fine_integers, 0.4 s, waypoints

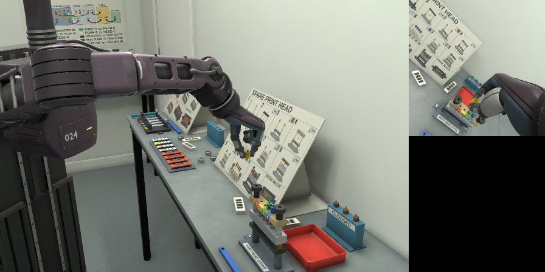R 521 67 246, 0 0 -100, 71 71 0, 0, tips 13 33 104, 13 52 105, 6 37 52, -8 35 47, -18 35 43. Base. Camera 789 -679 559, -42 85 -33, 90 43 -3
52053,6712,24602,-12010,-29007,-70,0,1347,3260,10382,1330,5240,10490,556,3743,5235,-814,3533,4701,-1829,3526,4255,0,0,0

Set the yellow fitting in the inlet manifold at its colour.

55817,6833,18928,-12010,-29005,-63,0,1447,3960,10182,1435,4380,10223,553,3745,5228,-868,3590,4693,-1801,3529,4249,2,-8,-1
